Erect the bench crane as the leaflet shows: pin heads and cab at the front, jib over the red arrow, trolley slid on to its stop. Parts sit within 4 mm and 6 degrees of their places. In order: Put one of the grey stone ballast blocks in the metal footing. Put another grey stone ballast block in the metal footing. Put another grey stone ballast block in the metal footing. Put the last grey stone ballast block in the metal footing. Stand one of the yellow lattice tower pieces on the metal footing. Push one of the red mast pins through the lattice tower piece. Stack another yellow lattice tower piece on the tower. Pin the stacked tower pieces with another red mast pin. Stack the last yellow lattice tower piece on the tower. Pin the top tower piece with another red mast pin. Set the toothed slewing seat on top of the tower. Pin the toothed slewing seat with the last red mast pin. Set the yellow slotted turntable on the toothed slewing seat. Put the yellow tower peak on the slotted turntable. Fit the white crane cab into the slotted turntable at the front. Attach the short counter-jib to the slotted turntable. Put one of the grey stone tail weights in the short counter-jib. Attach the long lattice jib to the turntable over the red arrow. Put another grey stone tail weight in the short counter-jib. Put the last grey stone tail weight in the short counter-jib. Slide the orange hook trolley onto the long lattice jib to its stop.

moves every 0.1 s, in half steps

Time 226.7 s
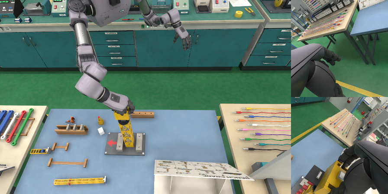C552 R466675364500600501600500498050t515515624i523580625m505579625r488543556l472540551e416659430 L558709533500600500433500574096t515512623i526395624m505394625r484394622l460398603e504698613

R500510500
R500508500
R500508500
R500508500
R500510500
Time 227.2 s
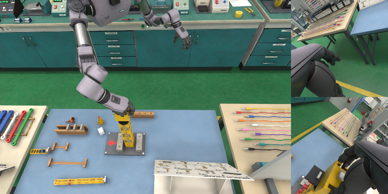C552 R466678364500600501600500498050t515515624i523580625m505579625r488543556l472540551e416660430 L558709533500600500433500574096t515512623i526395624m505394625r484394622l460398603e504698613

R500508500
R500508500
R500508500
R501508499
R501508499
